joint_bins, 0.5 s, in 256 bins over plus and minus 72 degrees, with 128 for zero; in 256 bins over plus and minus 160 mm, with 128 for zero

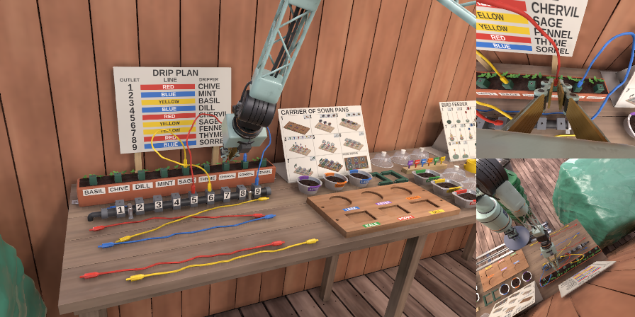R joints 61 53 107 -131 32 161, 376 -896 144, -5 -73 -69, -100 8 -1, 11. Torso joints 266. Base. Camera 774 166 602, -35 -85 -38, -93 36 6

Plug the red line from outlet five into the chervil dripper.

129 130 126 127 127 128 0 128 128 128 128
